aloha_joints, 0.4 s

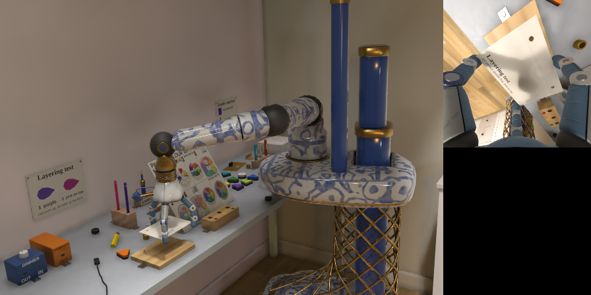R joints -87 83 -78 64 78 82 103, 396 494 86, 0 0 -100, 19 -98 0, 123, tips 0 -72 147, 61 34 146, -59 32 147. Torso joints 467. Base. Camera -142 1603 644, 30 -92 -26, -95 -30 -6
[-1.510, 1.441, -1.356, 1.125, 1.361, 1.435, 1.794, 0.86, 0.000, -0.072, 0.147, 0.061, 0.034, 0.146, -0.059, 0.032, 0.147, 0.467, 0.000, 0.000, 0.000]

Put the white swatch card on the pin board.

[-1.446, 1.508, -1.304, 1.022, 1.376, 1.377, 1.831, 0.76, 0.000, -0.070, 0.147, 0.056, 0.032, 0.147, -0.055, 0.031, 0.147, 0.467, 0.000, 0.000, 0.000]
